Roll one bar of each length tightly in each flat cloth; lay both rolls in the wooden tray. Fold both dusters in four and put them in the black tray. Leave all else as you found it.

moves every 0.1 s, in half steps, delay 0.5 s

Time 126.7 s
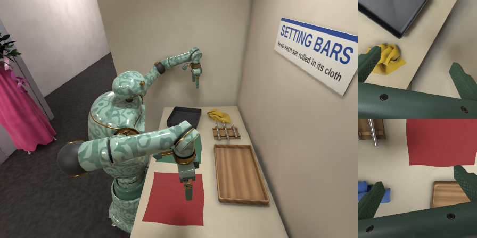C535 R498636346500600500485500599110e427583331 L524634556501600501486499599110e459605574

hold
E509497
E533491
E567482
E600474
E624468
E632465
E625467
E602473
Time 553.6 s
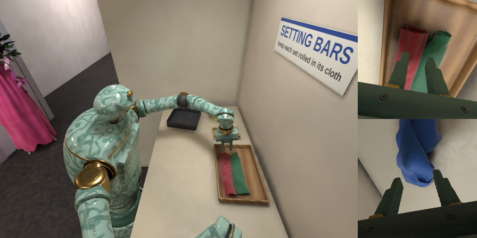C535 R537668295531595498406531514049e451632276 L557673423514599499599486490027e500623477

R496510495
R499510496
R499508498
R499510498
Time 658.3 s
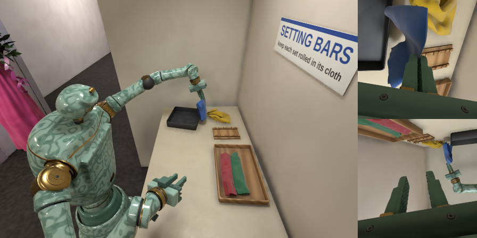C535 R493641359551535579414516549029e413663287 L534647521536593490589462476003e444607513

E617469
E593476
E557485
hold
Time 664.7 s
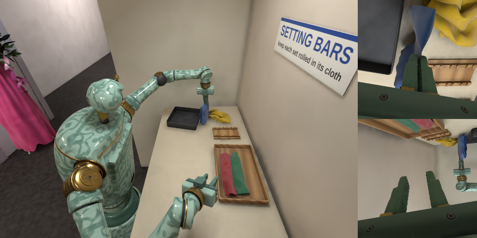C535 R523641357551535579414516549029e442663285 L539655520505600499596495474003e464606521

hold
hold
hold
hold
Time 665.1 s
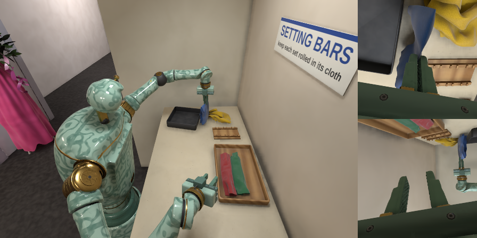C535 R523641357551535579414516549029e442663285 L539655519505600499596495474003e464606521

hold
hold
hold
hold
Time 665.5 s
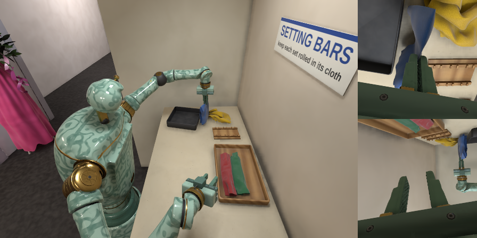C535 R523641357551535579414516549029e442663285 L539655520505600499596495474003e464606521

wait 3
L482502506500500497500
L466508510498500493500
L456510513496500492500
L456510513496500492500
L459512513496500492500
L460516511496500492500
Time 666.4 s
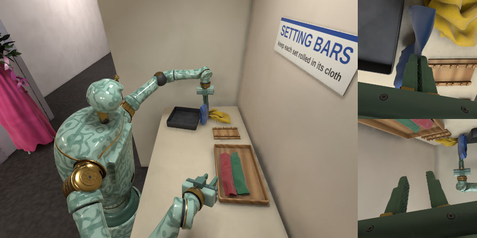C535 R523641357551535579414516549029e442663285 L538655520505600499596495474003e464606521

L460518511498500490500
L463518511496500489500
L463518511496500489500
L463522511496500489500
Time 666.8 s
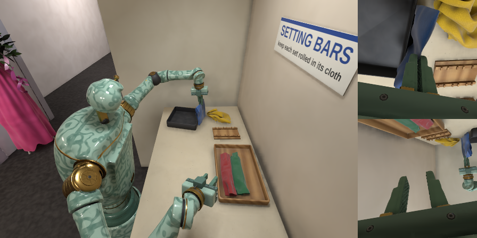C535 R523641357551535579414516548029e442663285 L530658522512599497596488474003e453609531

L464522509496500489500
L464522509496500489500
L464524509496500489500
L466524510498500490500
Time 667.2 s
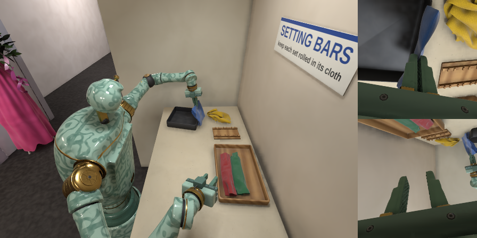C535 R523641357551535579414516548029e442663285 L521662525521598494594478474003e439617540

L466524510498500490500
L466526510498500490500
L466526510498500490500
L466528510496500492500
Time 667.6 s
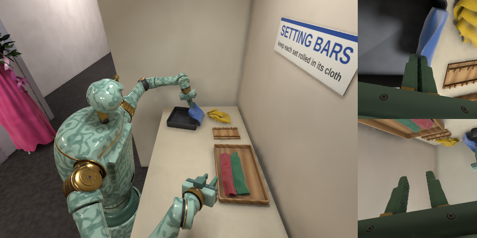C535 R523641357551535579414516548029e442663285 L514667526528596492592471475003e430624543

L466528510496500492500
L466526510498500490500
L467526509498500490500
L467528509
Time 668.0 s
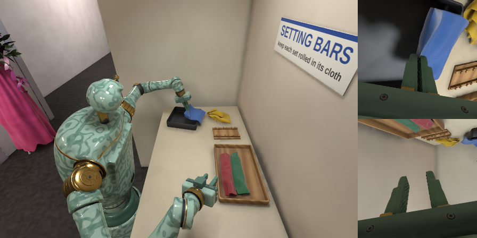C535 R523641357551535579414516549029e442663285 L507672528535593491590464475003e419633545

L467530509498500496500
L467530509498500496500
L466530510
L468528510500500497500
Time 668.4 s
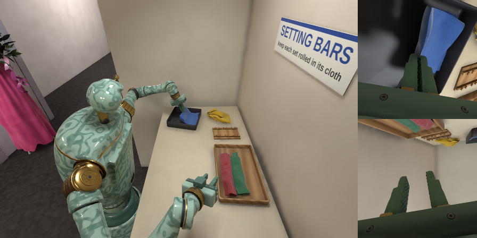C535 R523641357551535579414516549029e442663285 L499679530542590489587456476003e406644544

L479518506
hold
hold
hold
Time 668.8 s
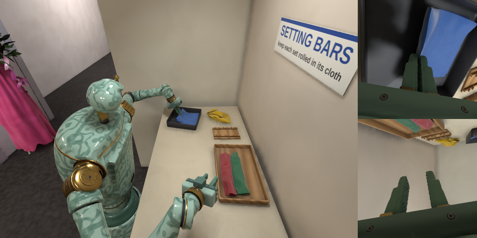C535 R523641357551535579414516549029e442663285 L493685532544589488586454476003e399648542

hold
hold
L501498498
hold
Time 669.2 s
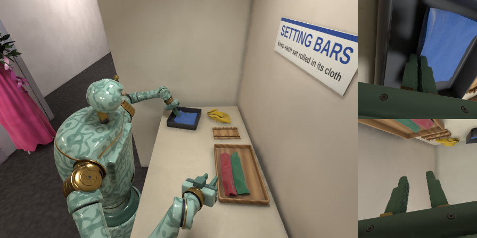C535 R523641357551535579414516549029e442663285 L490688533545588488585453476003e394651541

L500500500
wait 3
L497502500
L496506502
L494508501
L494508501
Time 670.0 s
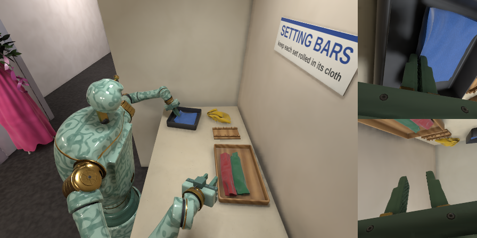C535 R523641357551535579414516549029e442663285 L490688533545588488585453476003e394651541

hold
hold
hold
L499502502500500500511
hold
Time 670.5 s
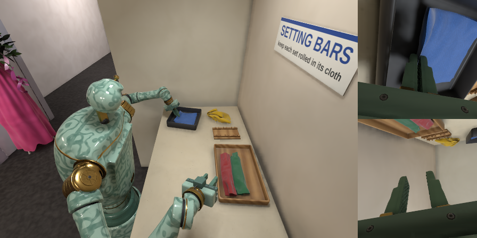C535 R523641357551535579414516549029e442663285 L490689533545588488585453476003e393651540

hold
hold
hold
L498496499
hold
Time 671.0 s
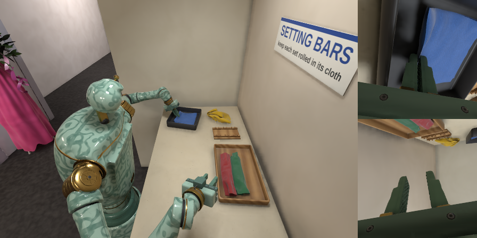C535 R523641357551535579414516549029e442663285 L489689533546588488585453476003e393651540

hold
L496496502
L493492502
L489488504
L487482503
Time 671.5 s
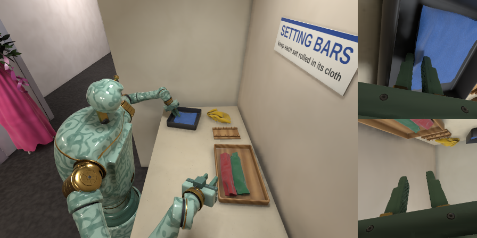C535 R523641357551535579414516549029e442663285 L489690533545588488585453476014e393651540

L485476503
L485470503
L486462504e496498499
L490454502e502498501
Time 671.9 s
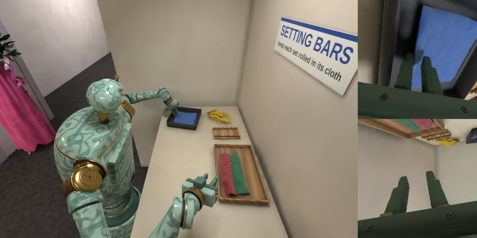C535 R523641357551535579414516549029e442663285 L489689533545588488585453476014e392651540

L493462502
L497482500
hold
L500498500
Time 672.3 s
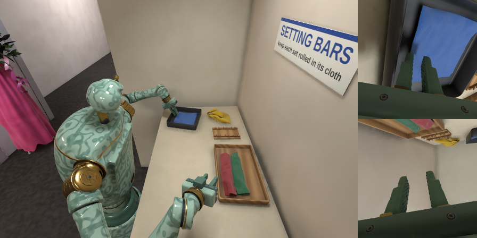C535 R523641357551535579414516549029e442663285 L486684534546588488585453476014e390651540

hold
L517490498500498503505
L549474494501496506500
L576462490501494508508
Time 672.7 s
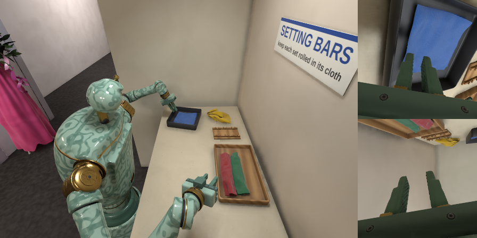C535 R523641357551535579414516549029e442663285 L484677535545588488585453476014e390650540

L583460490502492510500
L583462490504492508506
L586466490504494508500
L586478490502492507503
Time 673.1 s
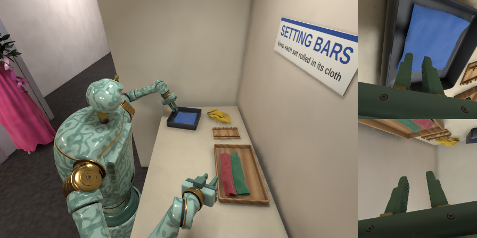C535 R523641357551535579414516549029e442663285 L487676535544589488586454477019e392649540

L589494493502490507500
L590506494502490507504
L589514496502492507500e595456472
L589518496502492507504e595460467
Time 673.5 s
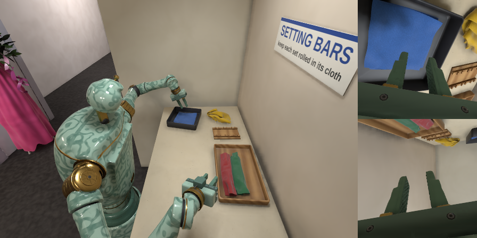C535 R523641358551535579414516549029e442663285 L504668533539592491590461481030e411637545

L589520498502490507500e598468453
L589520498502490507504e597480445
L591520497501490506500
L569516497502492504500
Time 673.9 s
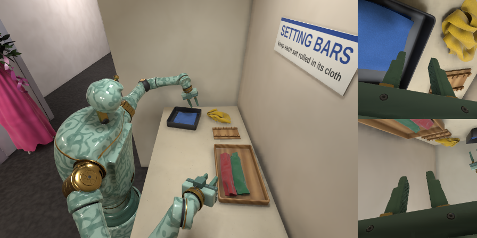C535 R523641357551535579414516549029e442663285 L523667531533594495593467486037e431625543

L534508500
hold
hold
hold
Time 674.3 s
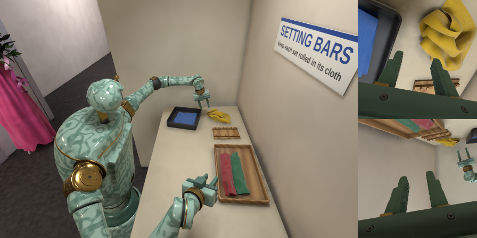C535 R523641357551535579414516549029e442663285 L542671531527596497596473492045e452618534

hold
hold
L497504500500506500500
L498508499500512500500
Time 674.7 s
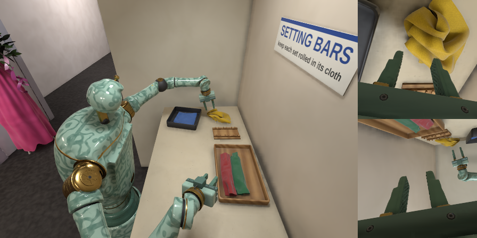C535 R523641357551535579414516549029e442663285 L549673530525597498597474494045e463618526

L498512499500514503500
L498512499500514503500
L497510497502516501500
L498510499500516500500
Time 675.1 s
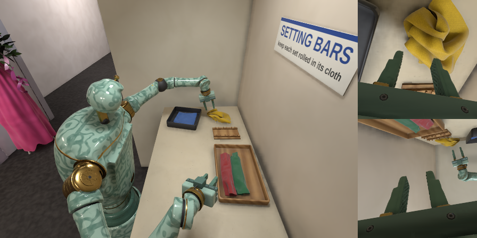C535 R523641357551535579414516549029e442663285 L549673530526597498596474493045e463619526

L498510499499514502500
L498510499500514503500
L497510497502516501500
L497510497502514501500
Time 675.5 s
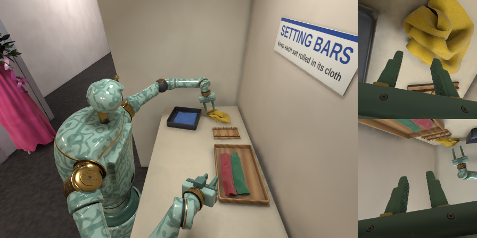C535 R523641357551535579414516549029e442663285 L549675530524597496596476484045e464620526

L497512500500514500500
L498512499499514502500
L498510499500514503500
L498510499502512501500
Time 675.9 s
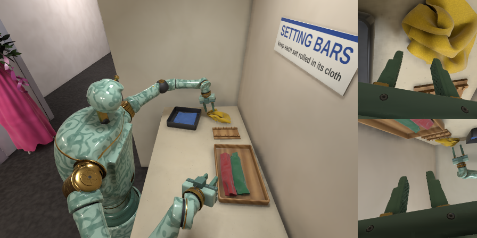C535 R523641357551535579414516549029e442663285 L549678530522597494594477473045e465621525

L498510499500512500500
L498510499500510500500
L498510499502510501500
L498510499502508501500
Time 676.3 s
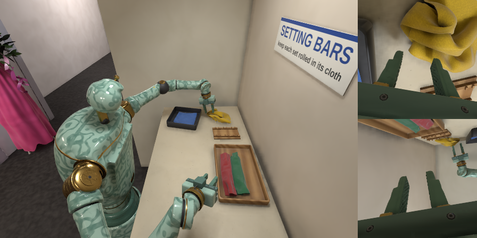C535 R523641357551535579414516549029e442663285 L549681530520598491590478462045e466622524

L498510499
L500510500
L500512500
L501510498
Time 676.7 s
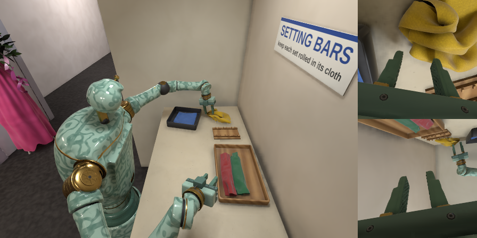C535 R523641358551535579414516549029e442663285 L548683529519598491587479456045e467623524

L501510498
L498510499
L498510499
L500510500
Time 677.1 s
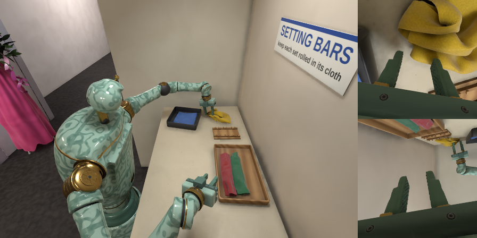C535 R523641357551535579414516549029e442663285 L549686529518598491586479454045e468625523

L500510500
L500508500
hold
hold
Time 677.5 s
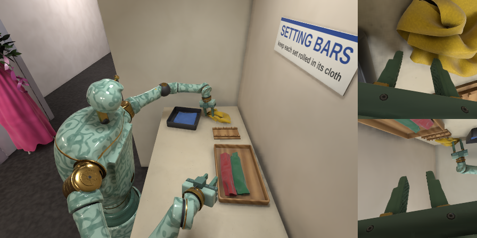C535 R523641357551535579414516549029e442663285 L549688529518598491586480454045e468626523

hold
L498500499500500500492
hold
hold
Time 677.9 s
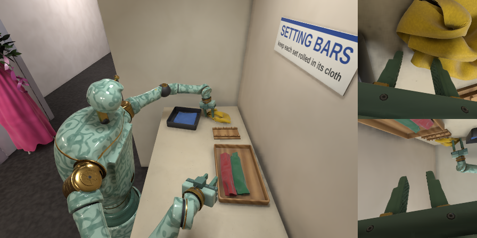C535 R523641357551535579414516549029e442663285 L549690529518598491586479454045e468627522

hold
L499498502500500500492
hold
L500498500500500500493
hold
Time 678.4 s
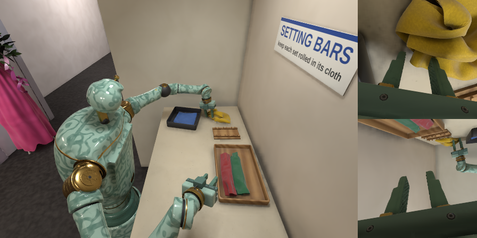C535 R523641357551535579414516549029e442663285 L549690529518598491586479454037e468627522

hold
hold
L498500499500500500492
hold
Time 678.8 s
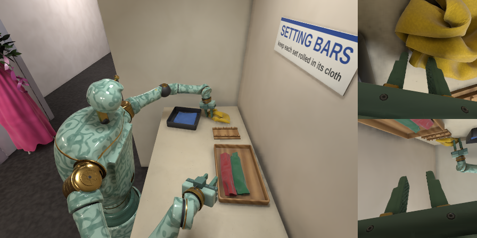C535 R523641357551535579414516549029e442663285 L549690529518598491586479454022e468627522

L497498500500500500496
L499498502
hold
hold
hold
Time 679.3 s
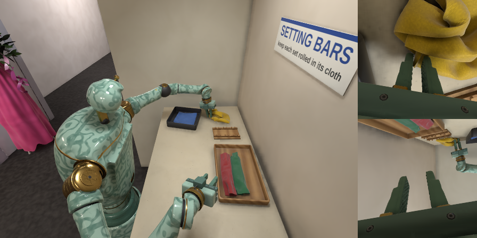C535 R523641357551535579414516549029e442663285 L549690529518598491586480454014e468627522

L498498499500500500496
hold
L500500500498500499497
hold
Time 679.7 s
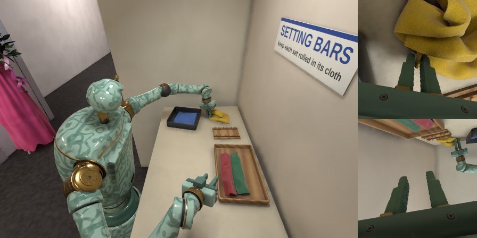C535 R523641357551535579414516549029e442663285 L549690529518598491586480454011e468627522

L497498500500500500500
hold
hold
L500500500
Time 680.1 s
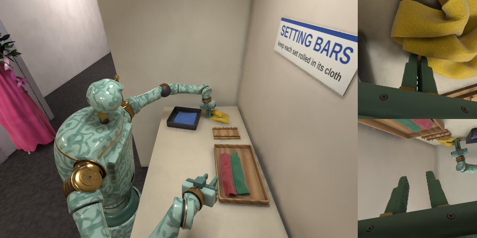C535 R523641357551535579414516549029e442663285 L549690529518598490586479454003e468627522

hold
hold
hold
L503460500498498496500
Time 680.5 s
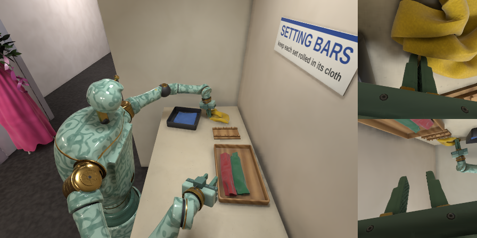C535 R523641357551535579414516549029e442663285 L549690529518598490586479454003e468627522

L507420501495494491500
L508400499495494488500
L507402498495494488500
L510406498493494489500
L508406499493494489500
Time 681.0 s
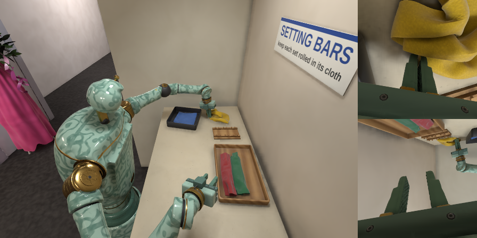C535 R523641357551535579414516549029e442663285 L549690529518598490586479454003e468627522

L505404497495494488500
L501402496496492486500
L499402494494492482500
L498402490491494477500
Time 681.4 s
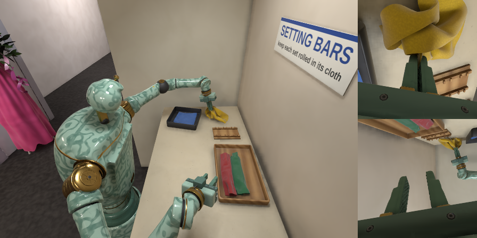C535 R523641357551535579414516549029e442663285 L551669529527595487586470459003e464618525

L495402488490494474500e460478524
L492404488490492474500e458480523
L489402488490492474500
L490404490492492475500
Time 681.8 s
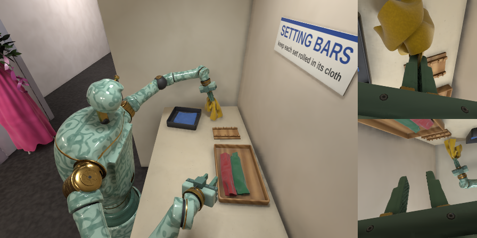C535 R523641357551535579414516549029e442663285 L552652528535593486585462464003e462613525

L492402488492492475500
L489402488490492474500
L490402487490492474500
L490404484492494475500
